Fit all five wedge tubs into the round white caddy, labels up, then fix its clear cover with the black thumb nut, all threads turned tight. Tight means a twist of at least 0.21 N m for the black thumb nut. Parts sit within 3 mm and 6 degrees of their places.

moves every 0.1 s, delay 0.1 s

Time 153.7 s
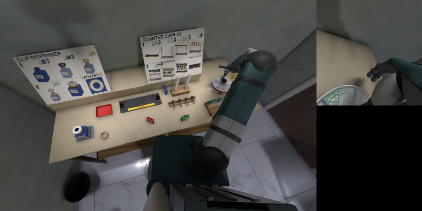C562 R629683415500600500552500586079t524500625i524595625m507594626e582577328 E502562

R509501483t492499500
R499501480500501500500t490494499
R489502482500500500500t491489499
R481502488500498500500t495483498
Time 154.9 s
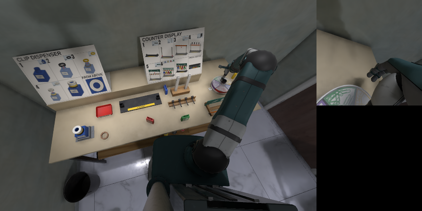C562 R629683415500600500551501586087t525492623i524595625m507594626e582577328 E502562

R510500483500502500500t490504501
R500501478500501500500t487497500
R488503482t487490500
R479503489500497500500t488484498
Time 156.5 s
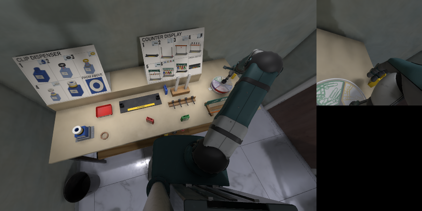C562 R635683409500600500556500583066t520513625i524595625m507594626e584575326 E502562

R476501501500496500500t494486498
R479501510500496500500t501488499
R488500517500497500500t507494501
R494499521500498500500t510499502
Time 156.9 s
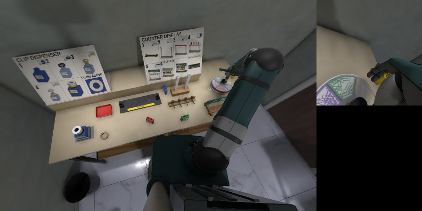C562 R627684409500600500552500586083t501496622i524595625m507594626e581572326 E502562

R493499516501498500500t513505503
R490500505t508510502
R492500487500500500500t506510501
R499499475500502500500t501505501
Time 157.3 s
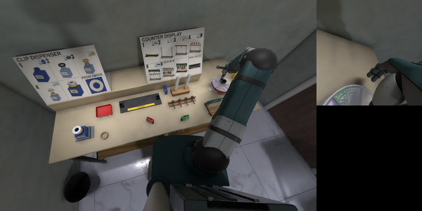C562 R623684413500600500549500587085t515494624i524595625m507594626e579574328 E502562

R508500478500503500500
R513500487500503500500
R509500494
hold
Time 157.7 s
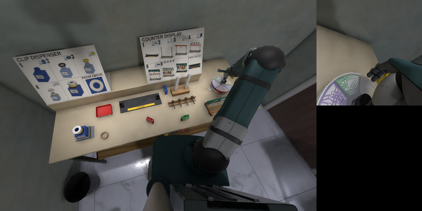C562 R625683405500600500552500585080t516499625i524595625m507594626e580570325 E502562

R501500499
hold
hold
hold
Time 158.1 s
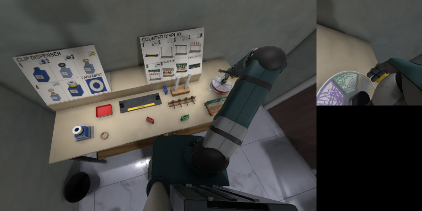C562 R626683405500600500553500585080t516499625i524595625m507594626e581570324 E502562

R512500497500502500500
R523500496500504500500
R525500507
R519500518
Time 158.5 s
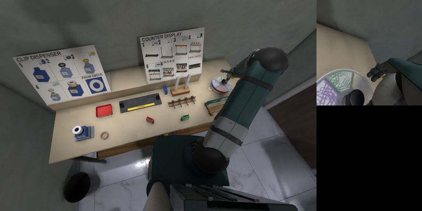C562 R631683404500600500555500583080t516499625i524595625m507594626e583571324 E502562

R502500511
R486500498500498500500
R480499495
R480500500500498500500
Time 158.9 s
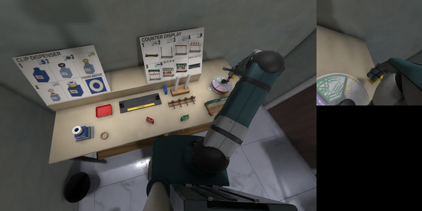C562 R633684408500600500555500584077t510502625i524595625m507594626e583574325 E502562

R483500508500497500500t510498500
R488499513500497500500t512503501
R496499517t511507501
R502500517t506509501
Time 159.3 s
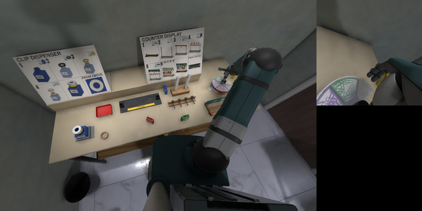C562 R626683410500600499551501586086t515493623i524595625m507594626e581572327 E502562

R496500511501499500500t501508501
R487500501501498500500t499505501
R490499483500500500500t496500500
R501500468500503500500t495498500
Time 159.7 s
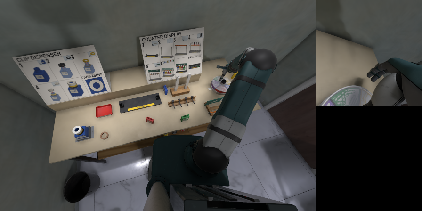C562 R624683414500600500549500587077t520502625i524595625m507594626e579574328 E502562

R517500470500505500500t496497500
R528500483500505500500
R531500505499504500500t499499500
R526500519
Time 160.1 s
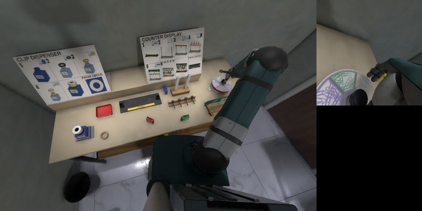C562 R629683404500600500555500584080t516499625i524595625m507594626e582570324 E502562

R507501512500500500500
R488500499500498500500
R479499495500497499500
R480500500501497500500t506498500
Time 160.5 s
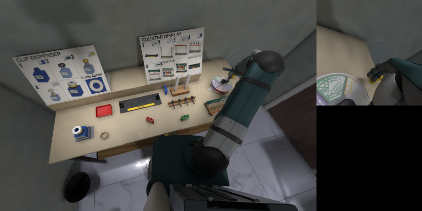C562 R633683408500600500555501584078t510501624i524595625m507594626e583574325 E502562

R484500507501498500500t510498501
R488500513500498501500t513502501
R495499518t512506502
R501500517500499500500t507509501
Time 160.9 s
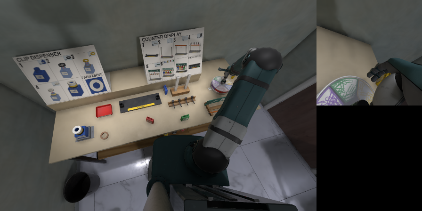C562 R626683410500600500551500586087t514492623i524595625m507594626e581572327 E502562

R496500510500498500500t502508501
R488500501t499504500
R489499486501500500500t495500500
R497500474501502500500t495498500
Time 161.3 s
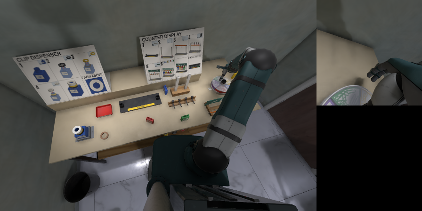C562 R624683414500600499549501587077t521502625i524595625m507594626e579574328 E502562

R508499476500503500500
R513500486499503500500
R509501494t499499500
R503500498
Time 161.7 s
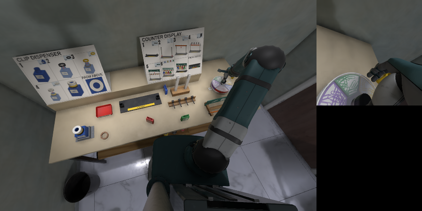C562 R626683405500600500552500585079t516500625i524595625m507594626e580570325 E502562

hold
hold
R512500497500502500500
R523500496500504500500
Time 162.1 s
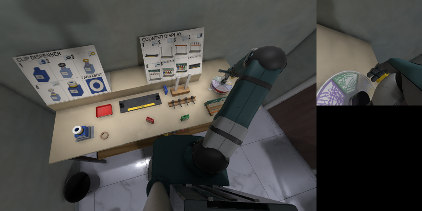C562 R626683405500600500553500585080t515499625i524595625m507594626e581570325 E502562

R526500507
R520500518
R502500511
R486500498501499500500
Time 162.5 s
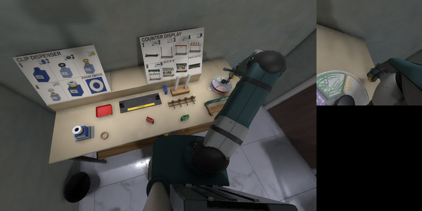C562 R635683408500600499556501583080t515499625i524595625m507594626e584575325 E502562

R479499495501498500500
R479500499500497500500t505497500
R483501507500497500500t510497500
R488500513500498500500t513501501
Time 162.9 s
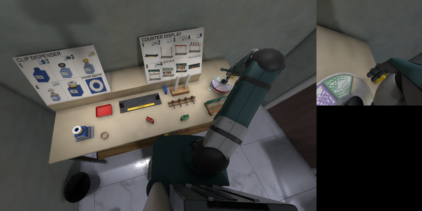C562 R629683408500600500553500585082t506497623i524595625m507594626e581572326 E502562

R496499517500498500500t512506502
R502500517t507507501
R496500511501499500500t502507501
R487500502501498500500t499505500
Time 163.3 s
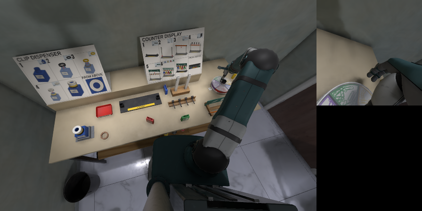C562 R626683413500600499550500586082t521497624i524595625m507594626e581575328 E502562

R489499486500500500500t496501500
R498500474500502500500t495499500
R507500476500503500500
R512500485500503500500
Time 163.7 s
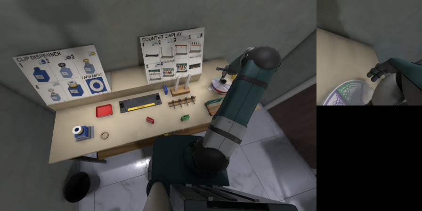C562 R623683409500600500550500586078t518501624i524595625m507594626e579571326 E502562

R509500494
Rt499500500
hold
R501500500
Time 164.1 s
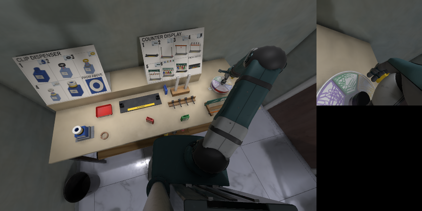C562 R626683405500600500553500585079t516500624i524595625m507594626e581569325 E502562

R501500500500499500500t500506500i500494500m499494500
R499500499499495496500t500512500i500488500m499488500
R497500498498489492500
R495500497498487490500t500511500i500489500m500490500
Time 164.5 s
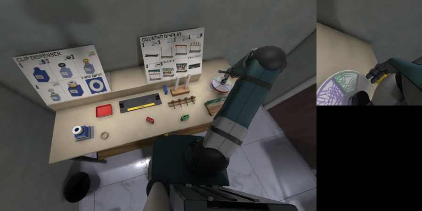C562 R626683405504600499548499588064t515507625i524586626m506586626e581569324 E502562

R496500498498487490500t499500500i500502500m500502499
R496500498497487490500t500502500i500502500m500502499
R496501498497487490500t500505500i500502500m500501499
R496501497498487490500t500511499i499494499m500493499
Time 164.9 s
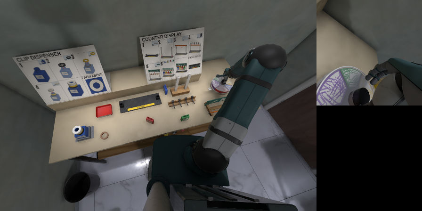C562 R625683404520598498529496596058t515511625i524584626m506584625e579568324 E502562

R496501497498488489500
R496501497498488489500t499500500i500499500m500500501
R496500497497488489500t499501500i500501501m500502501
R496501497497488489500t499498501i501499501m500500501
